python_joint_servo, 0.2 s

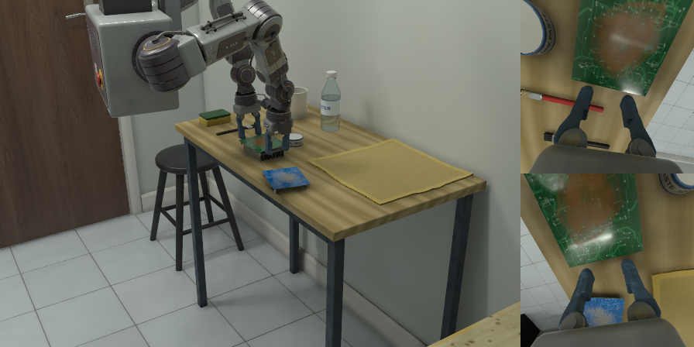R joints 108 -16 35 80 25 -25 -86, 383 28 47, -1 12 -99, 98 18 1, 40. L joints 120 9 11 112 7 -6 -83, 355 183 45, 5 -12 -99, -98 -18 -2, 40. Torso joints 454. Base. Camera -193 -1442 673, 31 86 -41, 94 -35 -3
right.servo_j([1.879, -0.286, 0.614, 1.392, 0.430, -0.433, -1.494])
right.gripper.move(0.040)
left.servo_j([2.093, 0.149, 0.187, 1.956, 0.115, -0.104, -1.443])
left.gripper.move(0.040)
torso.move(0.454)
base.move(0.000, 0.000, 0.000)

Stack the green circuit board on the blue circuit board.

right.servo_j([1.848, -0.298, 0.616, 1.364, 0.443, -0.423, -1.503])
left.servo_j([2.066, 0.138, 0.195, 1.938, 0.115, -0.092, -1.435])
